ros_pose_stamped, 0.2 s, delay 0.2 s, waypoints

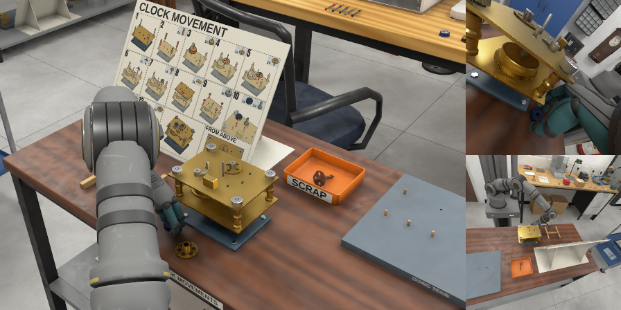R 381 286 13, 11 -7 -99, -24 -97 4, 29, tips 12 18 104, 20 60 106, 5 60 105. Base. Camera -143 -296 702, 63 52 -57, 63 -78 -1
pose: {position: {x: 0.3807, y: 0.2864, z: 0.0130}, orientation: {x: 0.991, y: -0.121, z: 0.058, w: 0.027}}
gripper: {position: 0.0292}
thumb: {thumb_x: 0.0124, thumb_y: 0.0183, thumb_z: 0.1045}
index: {index_x: 0.0200, index_y: 0.0597, index_z: 0.1056}
middle: {middle_x: 0.0054, middle_y: 0.0604, middle_z: 0.1052}
base: {forward: 0.0000, left: 0.0000, turn_left: 0.000}

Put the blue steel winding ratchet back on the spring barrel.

pose: {position: {x: 0.3805, y: 0.2865, z: 0.0135}, orientation: {x: 0.991, y: -0.120, z: 0.058, w: 0.027}}
gripper: {position: 0.0178}
thumb: {thumb_x: 0.0135, thumb_y: 0.0214, thumb_z: 0.1046}
index: {index_x: 0.0201, index_y: 0.0550, index_z: 0.1058}
middle: {middle_x: 0.0054, middle_y: 0.0518, middle_z: 0.1053}
base: {forward: -0.0001, left: -0.0001, turn_left: 0.000}
